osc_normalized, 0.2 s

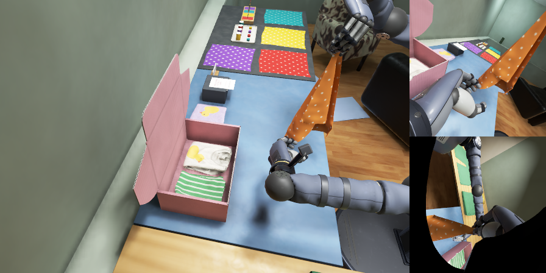R 584 -46 1243, 32 27 -91, -62 78 1, 0, tips 15 48 124, 22 56 127, 2 50 126, -13 47 122, -27 49 110. L 627 94 976, -69 -56 -46, -63 77 0, 36, tips 15 -22 124, 21 -72 125, 4 -72 125, -12 -73 122, -27 -75 109. Base. Camera 811 648 1588, 14 -66 -73, -98 -19 -1

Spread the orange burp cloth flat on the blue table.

[0.000, 0.000, 0.000, -0.004, -0.012, 0.018, 1.00, 0.000, 0.000, 0.000, 0.000, 0.000, 0.000, 0.000, 0.000, 0.000, 0.000, 0.000, 0.000, 0.000, 0.000, 0.000, -0.006, 0.000, 0.004, 0.002, -0.002, -0.005, 0.25, 0.000, 0.000, 0.000, 0.000, 0.000, 0.000, 0.000, 0.000, 0.000, 0.000, 0.000, 0.000, 0.000, 0.000, 0.000, 0.000, 0.000, 0.000]
